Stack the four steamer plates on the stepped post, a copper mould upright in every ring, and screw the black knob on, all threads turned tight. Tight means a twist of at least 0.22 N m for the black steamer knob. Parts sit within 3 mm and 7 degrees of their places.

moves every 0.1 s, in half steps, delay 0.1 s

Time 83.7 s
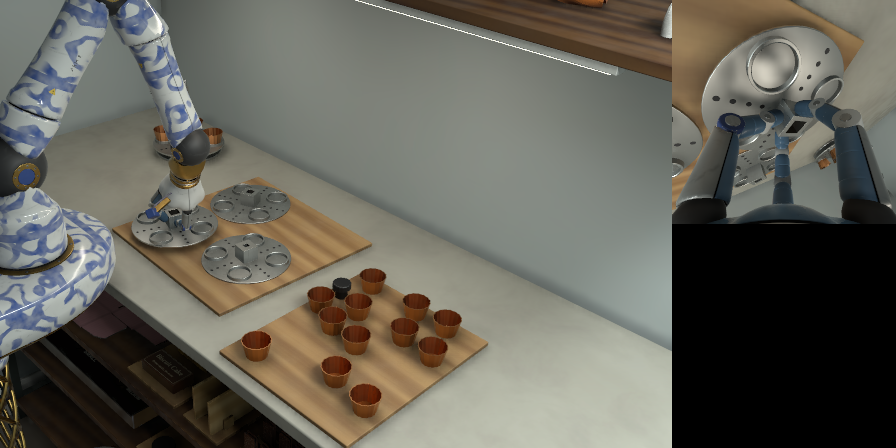C530 R422716626478587543459452577022t500491643i522510645m479509645e404587592

R489438581499530502500
R486438591500534500500
R486438594500534500500
R486440594502536501500t500518489i464486476m536487476
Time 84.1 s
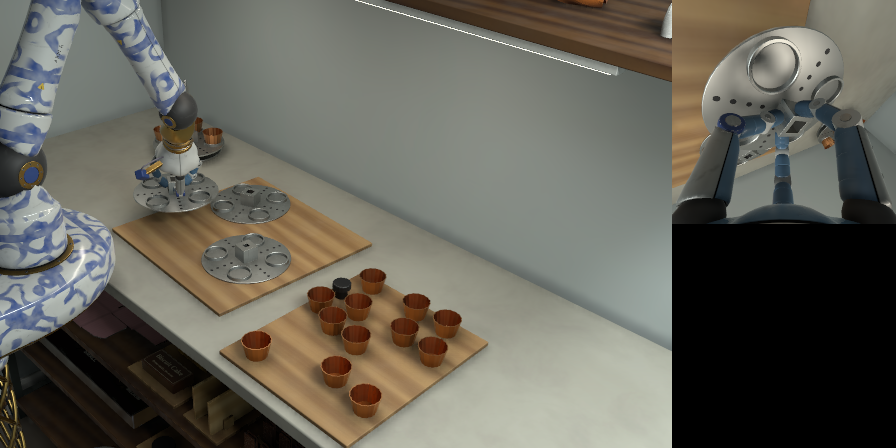C530 R419702643488588546477452585021t500491643i522510645m479509645e392580589

R486440594502536501500
R486438594503536500500
R485436595501536498500i463486475
R485436595501536498500
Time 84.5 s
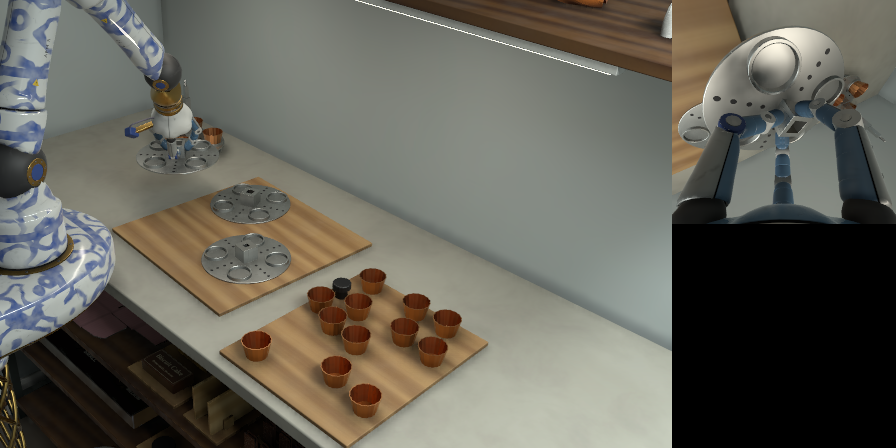C530 R417690663500588548499452588021t500492643i522510645m479510645e382577589

R485438595502538501500t500517489m537487475e443508531
R485438595502538501500e439514540
R484438597503538500500t500516490i462486474m537488475e439522547
R487442597503536500500e439530554
